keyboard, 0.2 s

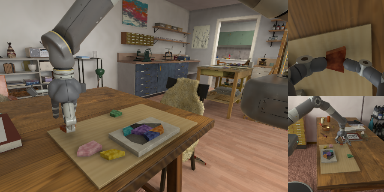R -259 265 516, -3 100 3, -54 -4 84, 28, tips 0 -28 158, 30 110 169, 0 24 160, -30 110 169. Camera 1070, 1 27 96, 100 -4 0

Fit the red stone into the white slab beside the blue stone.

> d44 r14 s7 q2 x14
